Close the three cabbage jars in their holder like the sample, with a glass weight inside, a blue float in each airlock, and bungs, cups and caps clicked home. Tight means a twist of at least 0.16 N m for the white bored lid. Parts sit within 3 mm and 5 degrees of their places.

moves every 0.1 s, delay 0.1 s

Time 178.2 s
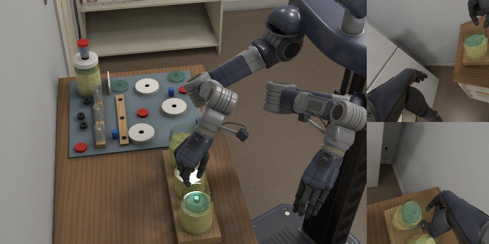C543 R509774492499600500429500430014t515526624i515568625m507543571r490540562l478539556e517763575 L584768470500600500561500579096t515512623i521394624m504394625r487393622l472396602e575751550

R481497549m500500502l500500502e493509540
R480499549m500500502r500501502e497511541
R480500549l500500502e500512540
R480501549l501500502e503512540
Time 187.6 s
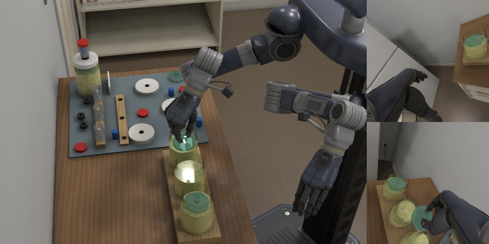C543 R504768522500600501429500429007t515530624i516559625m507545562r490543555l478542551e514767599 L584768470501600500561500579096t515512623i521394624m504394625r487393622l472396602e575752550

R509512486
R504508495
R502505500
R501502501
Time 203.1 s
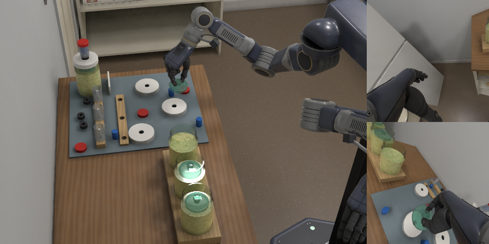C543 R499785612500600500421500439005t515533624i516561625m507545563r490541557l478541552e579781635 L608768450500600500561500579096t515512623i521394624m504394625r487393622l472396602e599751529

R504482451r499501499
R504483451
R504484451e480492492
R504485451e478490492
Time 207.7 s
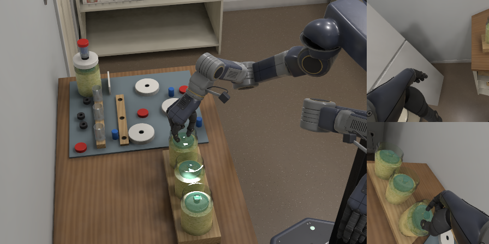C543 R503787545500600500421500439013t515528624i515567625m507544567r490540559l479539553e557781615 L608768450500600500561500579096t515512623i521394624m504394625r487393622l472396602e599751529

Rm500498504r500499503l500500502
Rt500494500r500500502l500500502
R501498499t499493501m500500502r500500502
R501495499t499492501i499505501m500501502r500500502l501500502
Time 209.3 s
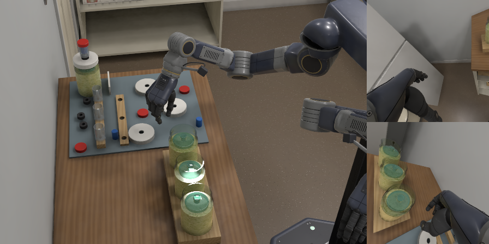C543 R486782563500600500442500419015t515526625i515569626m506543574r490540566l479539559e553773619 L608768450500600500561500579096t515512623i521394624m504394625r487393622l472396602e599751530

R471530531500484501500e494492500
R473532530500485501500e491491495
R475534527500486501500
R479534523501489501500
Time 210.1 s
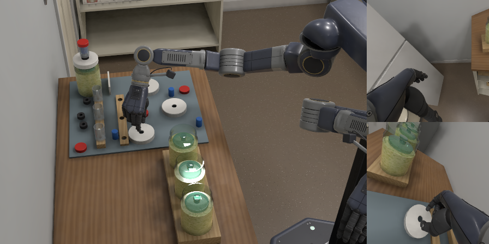C543 R466809583500600499473499404015t515526625i515569626m506543574r490540566l479539559e546766613 L608768450500600500561500579096t515512623i521394624m504394625r487393622l472396602e599751529

R501503501
R501501500
hold
hold
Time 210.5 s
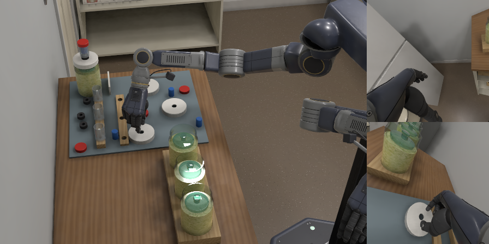C543 R466811583500600500474500403015t515526625i515569626m506543574r490540566l479539559e545766612 L608768450500600500561500579096t515512623i521394624m504394625r487393622l472396602e599751529

hold
Rt500499500i500501500
Rt500491501i501511501m500501511
Rt500478502i503523502m499514534
Rt500469499i506530499m497544547
Rt501472497i505523497m498557537
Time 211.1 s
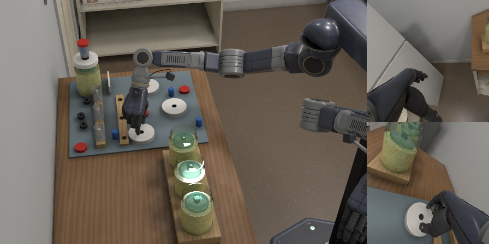C543 R466811583500600500474500403032t515516626i516581628m506544589r490540566l479539559e545766612 L608768450500600500561500579096t515512623i521394624m504394625r487393622l472396602e599751529

Ri506513497m502544516
Rm503524501
hold
hold
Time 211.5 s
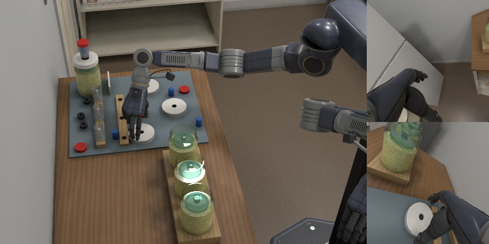C543 R466811583500600500474500403096t515489623i523604625m506602626r490540566l479539559e545766612 L608768450500600500561500579096t515512623i521394624m504394625r487393622l472396602e599751529

R502503499m500502500
R502508499
R502511500
R502512500
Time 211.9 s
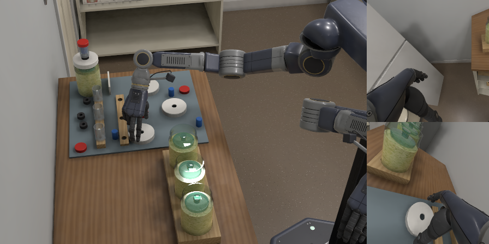C543 R466813583500600500474500403096t515488623i524604625m507607625r490540566l479539559e545767612 L608768450500600500561500579096t515512623i521394624m504394625r487393622l472396602e599751529

R501510499
R501506499
R502502500
R502500500
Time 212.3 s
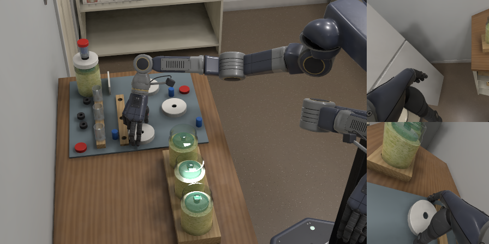C543 R466817583500600500474500403096t515488623i524604625m507607625r490540566l479539559e545768611 L608768450500600500561500579096t515512623i521394624m504394625r487393622l472396602e599751529

hold
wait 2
R501500500t500504501i500496501m500495500
R501501500i500495501
Rt499505501i500496500m500495500
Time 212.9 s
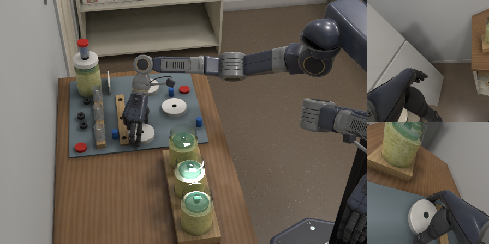C543 R466818583500600500474500403096t516489623i524603625m507605625r490540566l479539559e545768611 L608768450500600500561500579096t515512623i521394624m504394625r487393622l472396602e599751529

Rt499507500i500505498m500495500
Rt500502500m500495500
Rm500495500
Rm500495500
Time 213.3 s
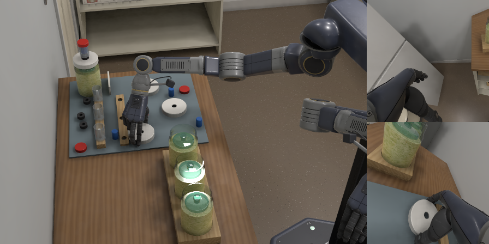C543 R466818583500600500474500403090t515494624i523600626m506598625r490540566l479539559e545768611 L608768450500600500561500579096t515512623i521394624m504394625r487393622l472396602e599751529

R502498499m500495500
R502493500t500511502i500501500m500497500
R502486500t500527502i500494501m500492500r500501498l500501498
R502475498t501540500i500486503m500484499r500500497l500500497
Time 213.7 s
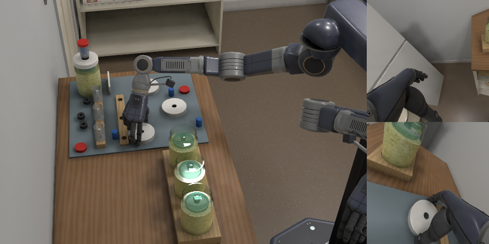C543 R466817583500600500474500403089t515493624i523600626m506595625r490540566l479539559e545768611 L608768450500600500561500579096t515512623i521394624m504394625r487393622l472396602e599751529

R504466495500499500500t501538499i499484503m500479499r500500497l501500497e497489505
R507458490500496500500t501537498i499483503m500477498r500500497l501500498e496485505
R509454483500495500500r500500497l501501498e493484502
R512455476501493500500r500500497l500500498
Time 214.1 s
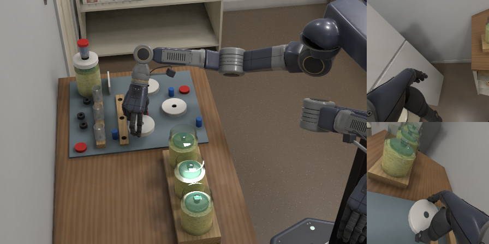C543 R467804581500600500476500403085t515498625i524598627m506596625r490540562l479539556e545764613 L608768450500600500561500579096t515512623i521394624m504394625r487393622l472396602e599751529

R515458470500491500500r500500497l500500498
R518462465500489500500
R520467461500488499500i498485502r500501497l500501498
R520471459500487499500
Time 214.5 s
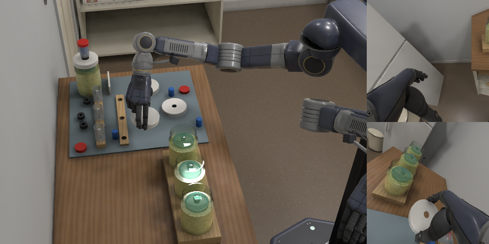C543 R473786568499600500489500401085t515498625i524598627m506597625r490540559l479540554e542759611 L608768450500600500561500579096t515512623i521394624m504394625r487393622l472396602e599751529

R521475457500487500500e490490483
R522479455500487500500r500501499l500501499e491490482
R523482454499486500500
R524485453499485500500
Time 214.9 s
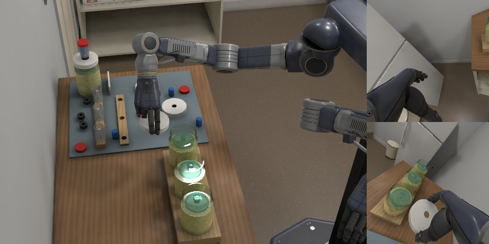C543 R481775550500600501509501400084t515498625i524598627m506597625r490541557l479541552e538755604 L608768450500600500561500579096t515512623i521394624m504394625r487393622l472396602e599751529

R524487453500485500500r499501499
R523490452500486500500
R523492452500486500500e494491469
R524494452500485500500e495489468
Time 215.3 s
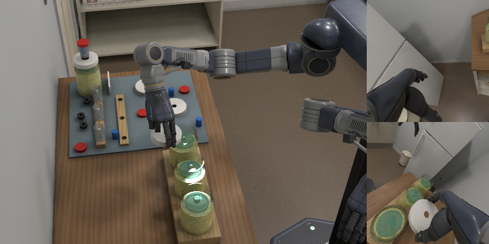C543 R491769529500600500531501405084t515498625i524598627m506597625r490542556l478541551e534752592 L608768450500600500561500579096t515512623i521394624m504394625r487393622l472396602e599751529

R524497452500485500500
R524499451499485500500
R524502452499486500500
R524505453500486500500
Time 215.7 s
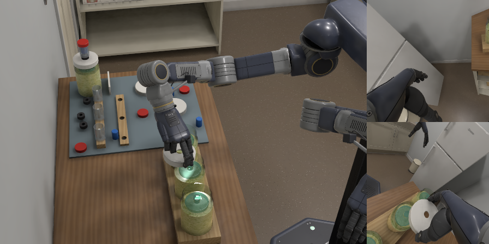C543 R501768507500600500552500415084t515498625i524598627m506597625r490542556l478541551e533748576 L608768450500600500561500579096t515512623i521394624m504394625r487393622l472396602e599751529

R522508456500486500500
R519511463500489500500
R515513472500492500500
R509512484499495501500
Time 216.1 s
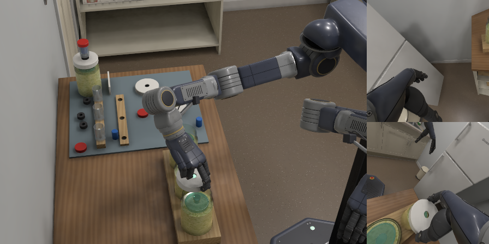C543 R510772488500600501568500427084t515498625i524598627m506597625r490542556l478541551e536745559 L608768450500600500561500579096t515512623i521394624m504394625r487393622l472396602e599751530

R504509494499497501500
R502506499
R502502500
R502500500
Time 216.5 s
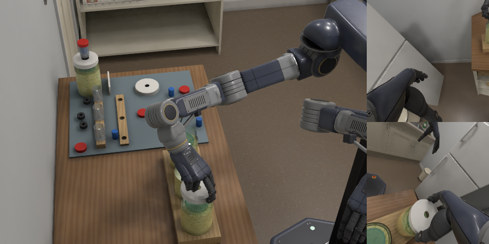C543 R512776483500600500572500431084t515498625i524598627m506597625r490542556l478541551e537746555 L608768450500600500561500579096t515512623i521394624m504394625r487393622l472396602e599751530

hold
hold
R502503501
R502507501e499500502
R501508501
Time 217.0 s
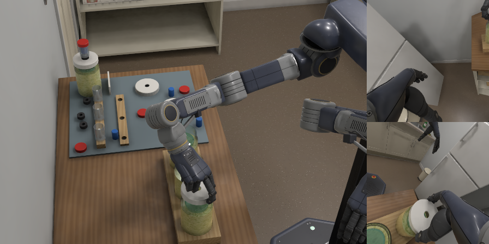C543 R512777483500600500572500431084t515498625i524598627m506597625r490542556l478541551e537747555 L608768450500600500561500579096t515512623i521394624m504394625r487393622l472396602e599751530

R501507501
R502506501
R502505500
R501504500
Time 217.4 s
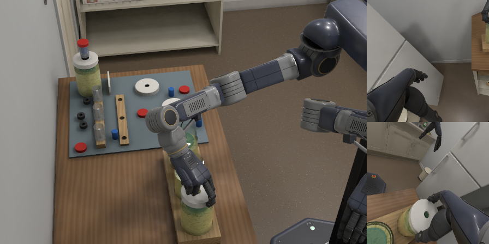C543 R512781484500600500572500431084t515498625i524598627m506597625r490542556l478541551e537748556 L608768450500600500561500579096t515512623i521394624m504394625r487393622l472396602e599751530

R502503500500503500500
R502503500501518500500
R502503500501533500500
R502503501500542501500
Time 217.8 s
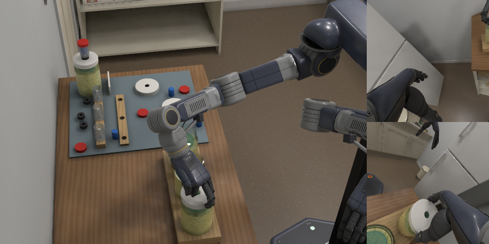C543 R512782484500600500564500423084t515497625i523597627m506596625r490542556l478541551e537751559 L608768450500600500561500579096t515512623i521394624m504394625r487393622l472396602e599751530

R502503501500546501500
R502503500501548500500e502518528
R502503500501548500500
R502503500500548500500
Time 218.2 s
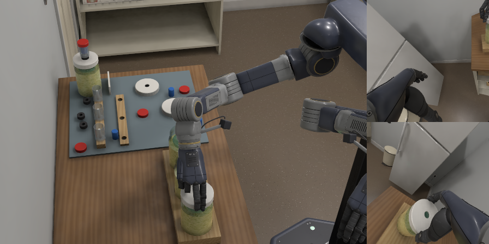C543 R512782484500600500502500400084t515498625i523598627m506596625r490542556l478541551e537762574 L608768450500600500561500579096t515512623i521394624m504394625r487393622l472396602e599751530

R502503500500548500500
R502503499501548500500
R502503499501548500500e500494480
R502503499501548500500
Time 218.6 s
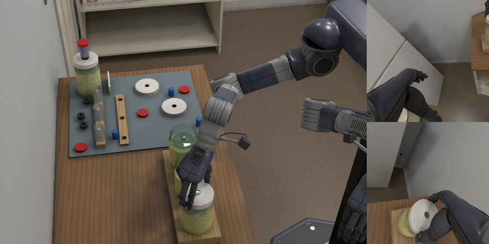C543 R512782484500600499436500423084t515498625i523598627m506596625r490542556l478541551e538764574 L608768450500600500561500579096t515512623i521394624m504394625r487393622l472396602e599751530

R501503499501548500500
R501502500501549500500
R501502500501548500500e509489458
R501502500501534500500
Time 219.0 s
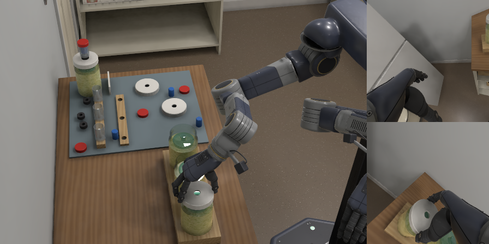C543 R512782484500600499401500485084t515498625i523597627m506596625r490542556l478541551e539761561 L608768450500600500561500579096t515512623i521394624m504394625r487393622l472396602e599751530

R501502500501515500500
hold
hold
R501500500500500499500t503533499i498487502m500480499r500501500
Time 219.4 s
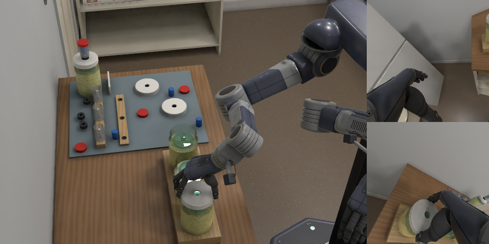C543 R512782483499600500401499516084t514498625i523597627m506596625r490542556l478541551e541759553 L608768450500600500561500579096t515512623i521394624m504394625r487393622l472396602e599751530

R501499500t501515501i499494501m500491500
Rt500499500i500501500m500501500r500499500
Rt500499500i500502500m500502500r500499500
Rt500498500i500502499m500503500
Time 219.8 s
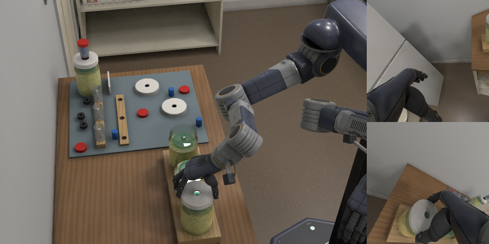C543 R512782483500600500401500515087t514496624i523598626m506597625r490542556l478541551e541759553 L608768450500600500561500579096t515512623i521394624m504394625r487393622l472396602e599751530

R501499501500497500500t500497500i500501500m500504500
R501499501500480500500t500494499i500503499m500507500r500499502l500499502
R502500500500462499500t500494499i501506498m500506500r500499506l500499503e491507533
R502500501500454500500i501507498
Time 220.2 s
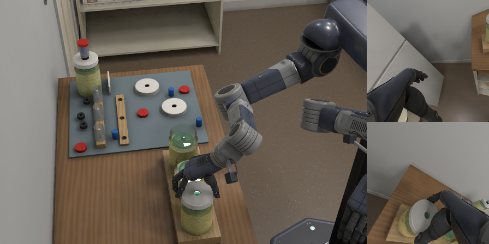C543 R512782483500600500400500503095t514491624i523600626m506603625r490541557l478541552e540760556 L608768449500600500561500579096t515512623i521394624m504394625r487393622l472396602e599751530

R502500501500453500500t501499500i501507498l501499505
R501499501500453500500i500503499r500500502e496507533
R501499500499452500500r500500502l501499504
R501499500499452500500r500500502l500500502
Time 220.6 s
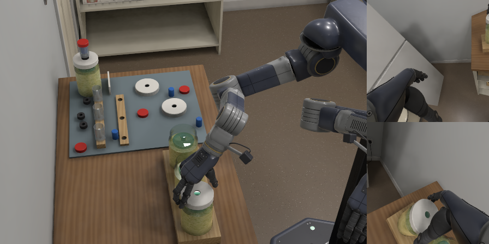C543 R512782484500600501422501437096t515488623i524607624m506606625r490541563l479539557e537763571 L608768450500600500561500579096t515512623i521394624m504394625r487393622l472396602e599751530

R500499501500453499500r500500502
R500499501500453499500r500500502l500500501
R500499500499453500500
R501499500499452500500
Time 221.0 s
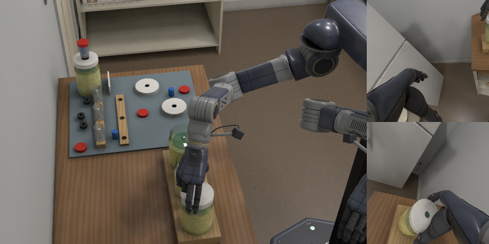C543 R512782484500600501483501401096t515488623i524606624m506606625r490540565l478539559e537763575 L608768450500600500561500579096t515512623i521394624m504394625r487393622l472396602e599751529

R502499500500452500500
R502499499500454500500
R502499499500457500500
R502498500499472500500
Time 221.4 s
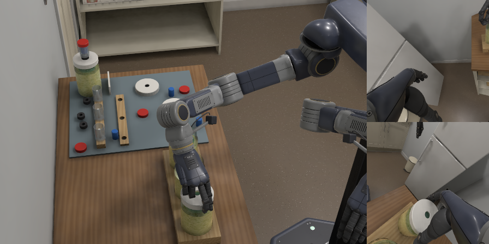C543 R512782484500600501552500415096t515488623i524606624m506606625r490541566l478539560e536755564 L608768450500600500561500579096t515512623i521394624m504394625r487393622l472396602e599751530

R502498501499489500500
hold
hold
hold
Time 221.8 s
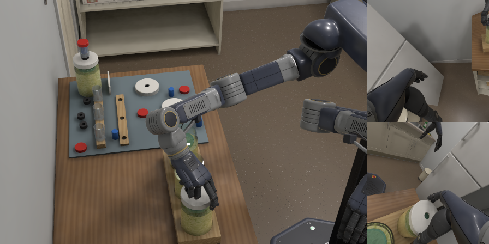C543 R512782484501600499572499431096t515488623i524606624m506606625r490541566l478539560e537750556 L608768450500600500561500579096t515512623i521394624m504394625r487393622l472396602e599751530

R501500500
Rt500505501i500495501m500495500
hold
Rt500505501i500493501m500495500
